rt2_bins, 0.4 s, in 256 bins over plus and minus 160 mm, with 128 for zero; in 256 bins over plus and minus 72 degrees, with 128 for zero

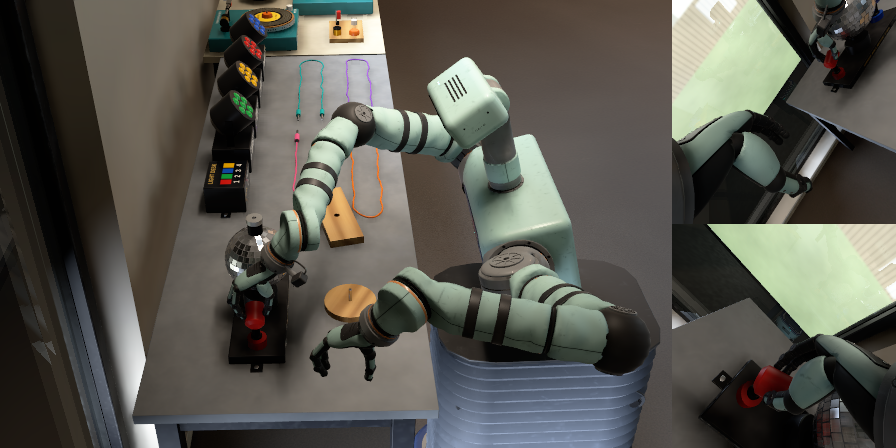R 579 142 106, -1 2 -100, 100 0 -1, 29, tips 12 16 104, 20 56 105, 5 59 105. L 407 409 212, 0 0 -100, -97 26 0, 57, tips 13 -4 105, 20 -73 105, 5 -74 105. Base. Camera 423 1344 1149, 0 -82 -57, -100 1 -1

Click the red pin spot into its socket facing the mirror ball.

0 128 128 120 128 128 128 211 128 128 128 128 128 128 128 128 128 128 128 128 128 128 128 75 128 128 128 128 128 128 128 128 128 128 128 128
